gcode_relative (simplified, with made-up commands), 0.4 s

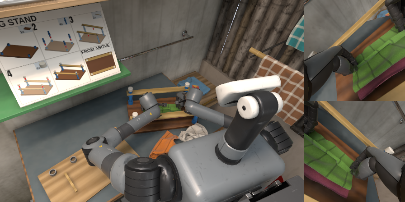R 582 -199 844, 2 0 -100, 99 -14 2, 0, tips 15 39 122, 24 50 125, 6 50 124, -13 48 121. L 614 -7 842, 2 -1 -100, -97 26 -2, 0, tips 17 -47 122, 25 -59 124, 6 -55 125, -13 -52 121. Base. Camera -119 312 1730, 64 -30 -71, -36 -93 7

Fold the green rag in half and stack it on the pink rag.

T1 G91 G1 X6.1 Y-0.6 Z-0.2 A0.0 B0.0 C0.0 S19.8
T1 M100 (thumb) -2.7 -34.7 11.2
T1 M100 (index) 2.4 32.3 6.3
T1 M100 (middle) 0.0 23.2 3.7
T1 M100 (ring) -1.6 12.8 -0.2
T2 G91 G1 X5.9 Y-0.8 Z-0.1 A0.0 B0.0 C0.0 S20.4
T2 M100 (thumb) -3.4 40.9 12.2
T2 M100 (index) 2.1 -17.5 5.5
T2 M100 (middle) 0.0 -19.1 3.6
T2 M100 (ring) -1.2 -10.4 -0.1
